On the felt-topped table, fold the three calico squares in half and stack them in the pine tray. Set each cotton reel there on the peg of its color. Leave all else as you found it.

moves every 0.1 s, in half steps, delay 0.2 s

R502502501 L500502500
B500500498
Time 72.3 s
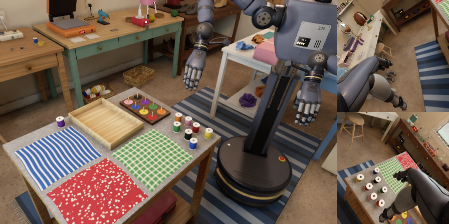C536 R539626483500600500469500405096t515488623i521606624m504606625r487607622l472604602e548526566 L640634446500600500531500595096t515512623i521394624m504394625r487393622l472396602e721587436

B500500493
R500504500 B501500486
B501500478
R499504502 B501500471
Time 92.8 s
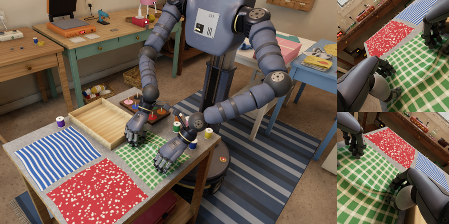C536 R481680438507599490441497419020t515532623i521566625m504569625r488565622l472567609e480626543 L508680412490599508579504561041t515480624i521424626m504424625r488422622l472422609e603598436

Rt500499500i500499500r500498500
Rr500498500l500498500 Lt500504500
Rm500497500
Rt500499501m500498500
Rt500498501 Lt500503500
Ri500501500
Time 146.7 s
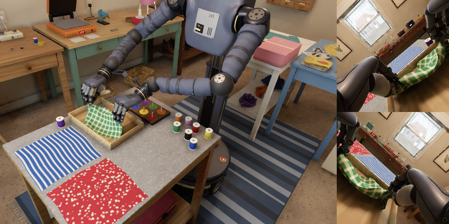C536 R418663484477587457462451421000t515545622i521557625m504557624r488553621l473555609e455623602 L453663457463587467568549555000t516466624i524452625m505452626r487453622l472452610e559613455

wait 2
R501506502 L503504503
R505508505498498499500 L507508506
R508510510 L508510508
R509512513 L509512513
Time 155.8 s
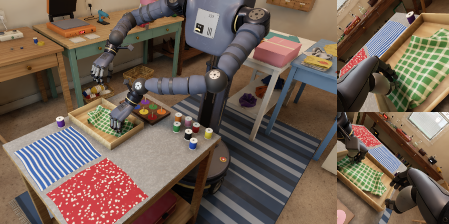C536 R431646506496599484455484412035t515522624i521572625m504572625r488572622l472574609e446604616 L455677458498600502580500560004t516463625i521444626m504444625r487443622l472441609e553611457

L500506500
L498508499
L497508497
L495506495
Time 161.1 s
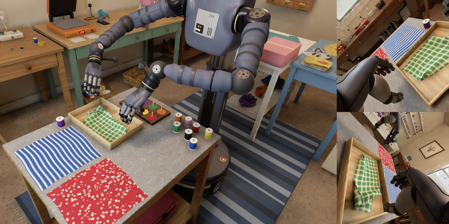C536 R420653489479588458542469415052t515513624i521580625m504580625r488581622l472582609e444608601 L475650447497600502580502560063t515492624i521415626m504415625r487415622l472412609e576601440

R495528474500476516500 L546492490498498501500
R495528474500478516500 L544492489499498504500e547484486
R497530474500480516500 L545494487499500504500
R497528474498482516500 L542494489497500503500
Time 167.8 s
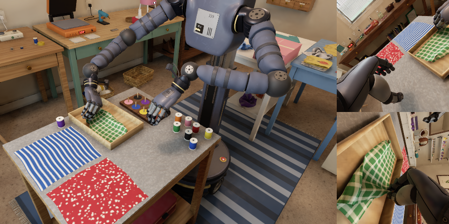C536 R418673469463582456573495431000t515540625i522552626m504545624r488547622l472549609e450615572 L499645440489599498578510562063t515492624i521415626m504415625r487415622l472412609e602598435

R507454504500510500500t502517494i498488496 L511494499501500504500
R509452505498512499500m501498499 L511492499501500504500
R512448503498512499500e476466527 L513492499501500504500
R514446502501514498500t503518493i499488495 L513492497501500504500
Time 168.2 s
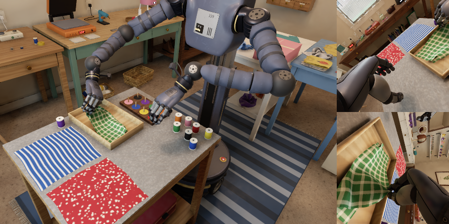C536 R420663469461582458568496427000t514540625i521552626m504544624r488547622l472549609e446611578 L501643440487599498578512562063t515492624i521415626m504415625r487415622l472412609e605597435

R513446499501516498500t503519493 L513492497501500504500
R513446497501518498500 L511492497501502504500
R513446497501520496500t503520492i499487495m500498499 L513492497501502504500
R516446496500524494500 L513492499501500504500
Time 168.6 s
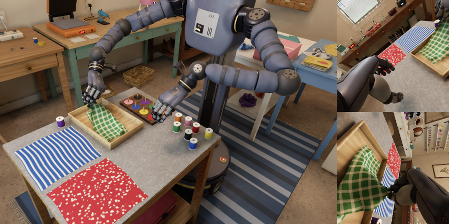C536 R423651470457582462560495420000t514540625i521551626m505544624r488547622l472549609e442605583 L504641440483599499578514562063t515492624i521415626m504415625r487415622l472412609e609596435

R516446496500528494500t503521492 L513492497501500504500
R518444496502530494500m500497499 L511492497501500504500
R520446495502532494500i500486495 L513494497501500504500
R521446493500532494500t503522491 L513494497501500504500
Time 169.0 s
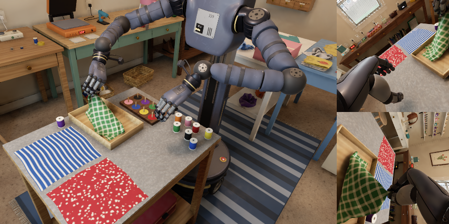C536 R426639469454584471544493411000t514540625i520552626m504544624r488547622l472549609e440601583 L506639439480598500578516561063t515492624i521415626m504415625r487415622l472412609e614594436

R521446491500534494500 L513492497503502505500
R521446491500534492500t502523491i496486494m501497498 L511492499503502505500
R521448491498534493500 L511492497501500504500
R523448492498532493500t503523491i497485494 L513492497500500506500
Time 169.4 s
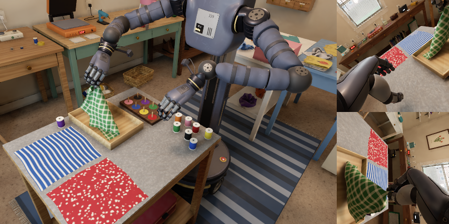C536 R430627468452586482521492403000t515541625i524551626m504544624r488547622l472549609e440600579 L509637438477597501577518561063t515492624i521415626m504415625r487415622l472412609e618593436

R523450492498530493500t505522490i501483493 L513492497
R523450492497530495500t505523490i501482493 L513492499501500504500
R523450490497530495500 L513492499501500504500
R524450488495530495500i493485494m500495497 L513494497501502504500
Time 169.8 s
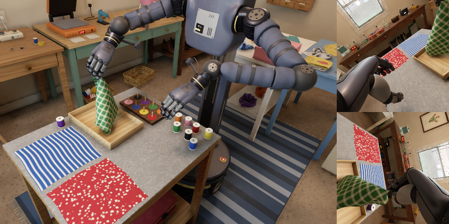C536 R435616467453588492497489401000t515543624i526551626m504545625r488547622l472549609e441598571 L511634438473596502577520561063t515492624i521415626m504415625r487415622l472412609e623591437

R523452485495528495500 L513492497501502504500
R523452483495528497500e510466447 L513492497501500504500
R524454482497528497500e513464443 L511492499501500504500
R526456482497528495500 L511494499501500504500
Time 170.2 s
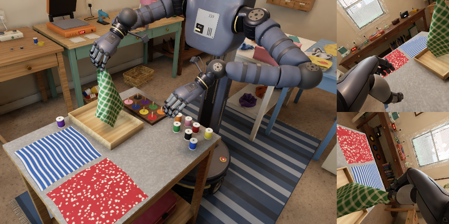C536 R440603464456590499473486405000t514545624i526550626m503545625r488547622l472549609e443593558 L514632437470595502576523560063t515492624i521415626m504415625r487415622l472412609e628589438

R523462483495526495500 L511494497501500504500
R519464484495522497500 L509494498501500504500
R516470486497520497500 L508496500501500504500
R516472488497518497500 L506496500
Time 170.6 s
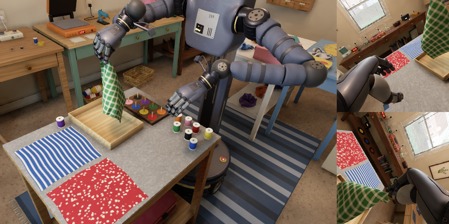C536 R445594460459591505455484412000t514545624i526550626m503545625r488547622l472549609e447588548 L516630437467594503576525561063t515492624i521415626m504415625r487415622l472412609e631587439

R515478490497514497500e514472471 L506498500501502502500
R513482491496512499500e507470481 L504498499
R510486492498510499500e504468486 L504500499
R505490495499508498500e503472488 L504500499
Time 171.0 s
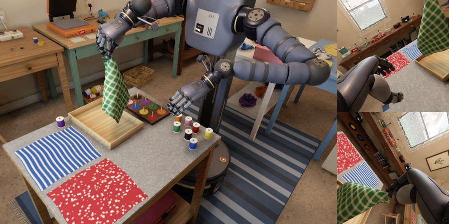C536 R448589458462592507445483418000t514545624i526550626m503545625r488547622l472549609e450585542 L518629437465593504576526560063t515492624i521415626m504415625r487415622l472412609e633586440

R503496497e502484494 L502500501
Re501490496
R500502500
hold
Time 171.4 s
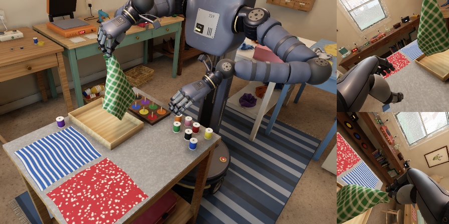C536 R449587457463593508441483421000t514545624i526550626m503545625r488547622l472549609e451580540 L518629437465593504576526560063t515492624i521415626m504415625r487415622l472412609e634585440

hold
hold
hold
hold
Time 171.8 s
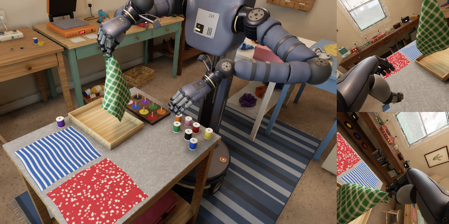C536 R449587457463593507442483421000t514545624i526550626m503545625r488547622l472549609e451580540 L518629437465593504576526560063t515492624i521415626m504415625r487415622l472412609e634585440

hold
L500502500
hold
hold
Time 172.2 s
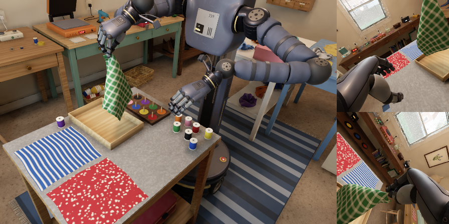C536 R449587457463593507442483421000t514545624i526550626m503545625r488547622l472549609e451580540 L518629437465593504576526560063t515492624i521415626m504415625r487415622l472412609e634585440

hold
hold
hold
hold
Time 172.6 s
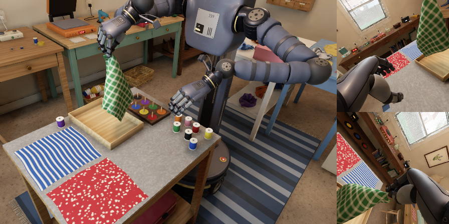C536 R449587457463593507442483421000t514545624i526550626m503545625r488547622l472549609e451580540 L518629437465593504576526560063t515492624i521415626m504415625r487415622l472412609e634585440

hold
hold
hold
hold
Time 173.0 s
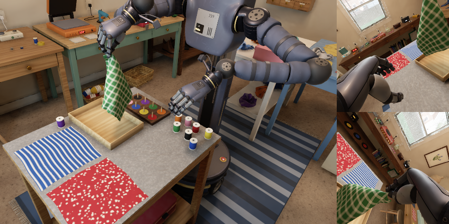C536 R449587457463593507442483421000t514545624i526550626m503545625r488547622l472549609e451580540 L518629437465593504576526560063t515492624i521415626m504415625r487415622l472412609e634585440

hold
hold
hold
hold
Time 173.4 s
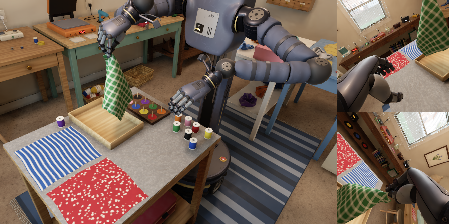C536 R449587457463593507442483421000t514545624i526550626m503545625r488547622l472549609e451580540 L518629437465593504576526560063t515492624i521415626m504415625r487415622l472412609e634585440

R498502493500494500500 L508502494
R496502484498488499500 L516502486499502502500
R492502477498482499500 L528502474499504502500
R491504471498478499500 L536502466500504500500
R491504464499474498500 L544504458500506500500
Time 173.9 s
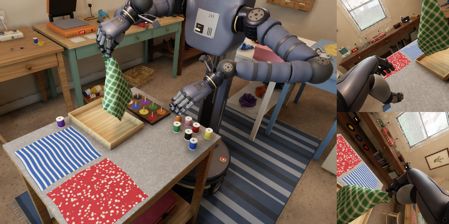C536 R449587455463593506445483418000t514545624i526550626m503545625r488547622l472549609e451580540 L520628435464593504576526560063t515492624i521415626m504415625r487415622l472412609e636584441

R492508461499470498500 L552504452500508500500
R492510454499468498500 L558502447502508501500
R492514452499468498500 L560502446502508501500
R495516451498472499500 L561502444500508500500
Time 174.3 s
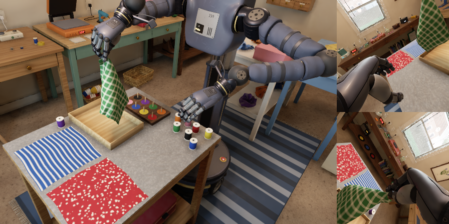C536 R447588448464593498461483409000t514545624i526550625m503545625r488547622l472549609e450581541 L529629426465593506578526556063t515492624i521415626m504415625r487415622l472412609e644578445

R497520451498476499500 L561502444500508500500
R499522456498482499500 L561504444500508500500
R500528461498490499500 L561504444500508500500
R506540464 L561502444500508500500
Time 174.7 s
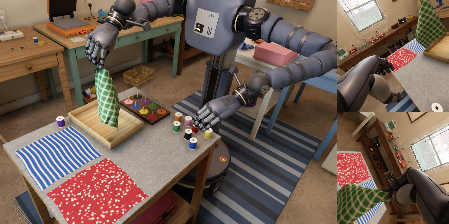C536 R446592435466594490483483403000t514545624i526549625m503545625r488547622l472549609e454581537 L544629413465593509582526551063t515492624i521415626m504415625r487415622l472412609e652571450

R511550468 L559502443500510500500
R517550474 L559502443500510500500
R526546482 L560502446500508500500
R540536490 L560502448500508500500
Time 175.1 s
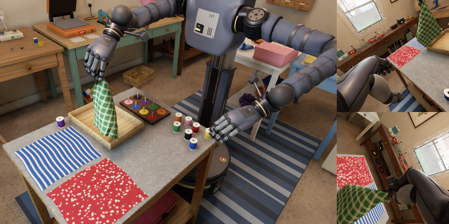C536 R447599429467594488485482403000t514545624i526549625m503545625r488547622l472549609e457584534 L555629402465593511584526547063t515492624i521415626m504415625r487415622l472412609e653570452

R551526495 L555502451500508500500
R559522497e513508491 L547502457500508500500
R561522498e513504489 L539502465500506500500
R558526499 L530502473500504500500
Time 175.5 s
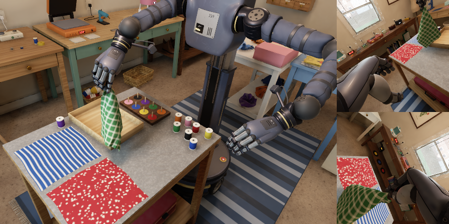C536 R455607426467594488485482403000t514545624i526549625m503545625r488547622l472549609e461588531 L567629390466593513587526542063t515492624i521415626m504415625r487415622l472412609e653571451

R554530498 L522502481
R550532499
R549532501 L502502499
R549536501e513506491
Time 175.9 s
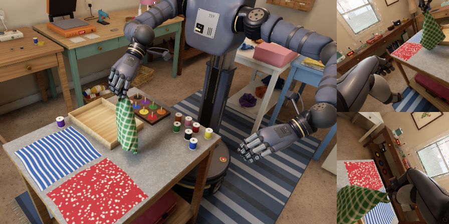C536 R468613425467593488485482403000t514545624i526549625m503545625r488547622l472549609e465592529 L574629383466593514588526539063t515492624i521415626m504415625r487415622l472412609e651573449

R548536500e506492491
R546536500e505486491
R541534501501498498500e502484492
R535534501e502484492
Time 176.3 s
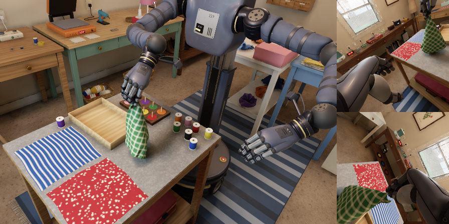C536 R479620425466593488485482403000t514545624i526549625m503545625r488547622l472549609e467592527 L574629383466593514588526539063t515492624i521415626m504415625r487415622l472412609e651573449

R529530502e502484492
R524526502e505486491
R520522503e502486494
R516518502e502488494
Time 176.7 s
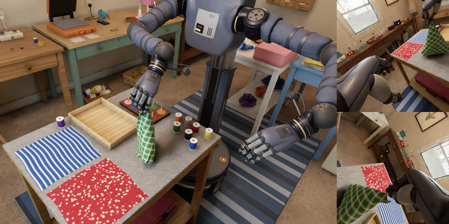C536 R486626425467594488486482403000t514545624i526549625m503545625r488547622l472549609e468591526 L574629383466593514588526539063t515492624i521415626m504415625r487415622l472412609e651573449

R510514501e501490496
R504508501e501492496
R502504501e501492496
hold
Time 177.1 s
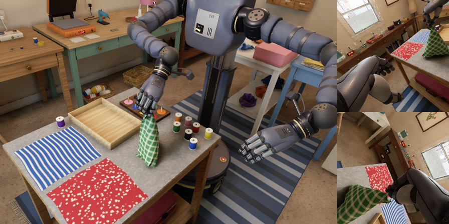C536 R489629425467594488486482403000t514545624i526549625m503545625r488547622l472549609e468589525 L575629383466593514588526539063t515492624i521415626m504415625r487415622l472412609e651573449

hold
hold
hold
R498502501
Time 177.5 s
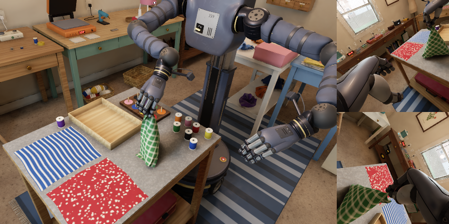C536 R490630425467594488486483403000t514545624i526549625m503545625r488547622l472549609e468589525 L574629383466593514588526539063t515492624i521415626m504415625r487415622l472412609e651573449

hold
R499502502
hold
hold
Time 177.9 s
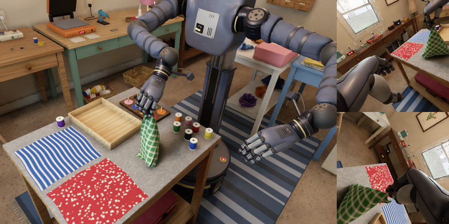C536 R489630425467594488486483403000t514545624i526549625m503545625r488547622l472549609e468589525 L574629383466593514588526539063t515492624i521415626m504415625r487415622l472412609e651573449

hold
hold
hold
hold
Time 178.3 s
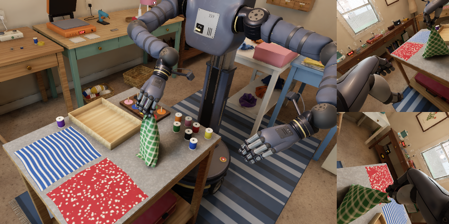C536 R489630425467594488486483403000t514545624i526549625m503545625r488547622l472549609e468589525 L574629383466593514588526539063t515492624i521415626m504415625r487415622l472412609e651573449

hold
hold
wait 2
R496494501
R494486500e493474496
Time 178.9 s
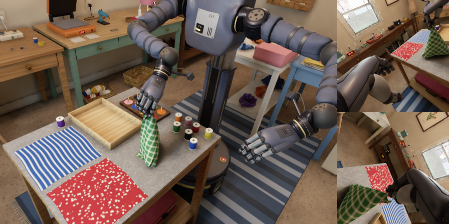C536 R489630425467594488486483403000t514545624i526549625m503545625r488547622l472549609e468589525 L574629383466593514588526539063t515492624i521415626m504415625r487415622l472412609e651573449

R490478499e489456495
R488474499499502502500
R482468497
R478466496
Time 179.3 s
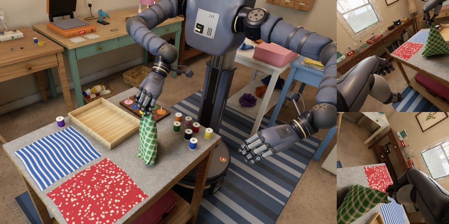C536 R487625425467593488485482403000t514545624i526549625m503545625r488547622l472549609e466583525 L574629383466593514588526539063t515492624i521415626m504415625r487415622l472412609e651573449

R472464495
R466466495
R456472492
R447480490
